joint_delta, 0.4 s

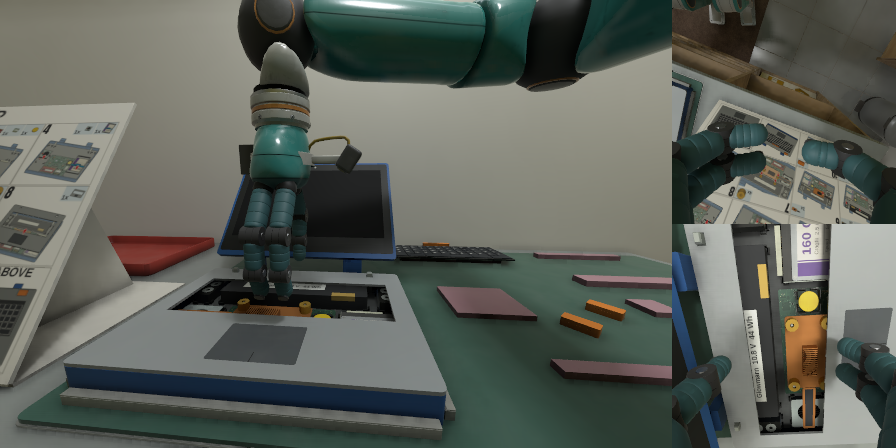R joints 113 46 -76 107 95 -88 -75, 443 -33 74, 0 -1 -100, -94 34 0, 86, tips 0 -52 146, 12 51 147, -12 51 147. L joints 108 104 -52 119 118 -107 -42, 371 342 251, 0 1 -100, 1 100 1, 24, tips 0 22 129, 12 -20 131, -12 -20 130. Torso joints 402. Base. Camera 188 -24 166, 95 -25 -18, -25 -97 0

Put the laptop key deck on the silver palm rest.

R506502505499508493499501t500500500i500500500m500500500 L499500500500500500500499t500501500i500500500m500500500 B500500500
